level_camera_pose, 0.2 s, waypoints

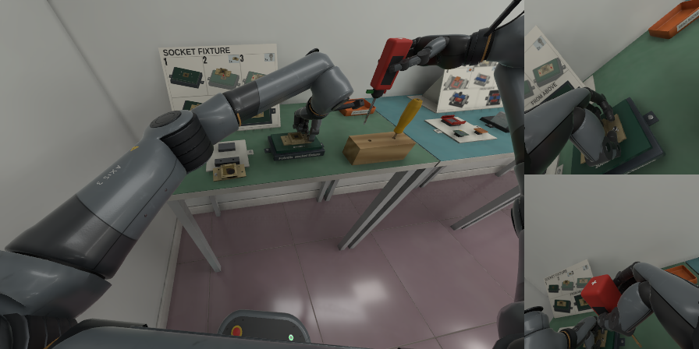R 326 131 510, -90 44 -1, 0 3 100, 36, tips 18 19 124, 26 71 125, 6 71 124, -15 71 121. L 154 354 519, 1 100 0, 23 0 -97, 7, tips 17 -30 108, 25 -63 109, 6 -44 74, -13 -40 66. Base. Camera 403, 0 73 69, 100 0 0
R581533377410544499500503600036t500500500i500500500m500500500r500500500 L538588380501600500523500403007t500500500i500500500m500500500r500500500 B500500500

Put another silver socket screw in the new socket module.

R581533377410544499500503600021t503535489i498480494m500488495r500495499 L538584379501600500523500403007t500500499i500499499
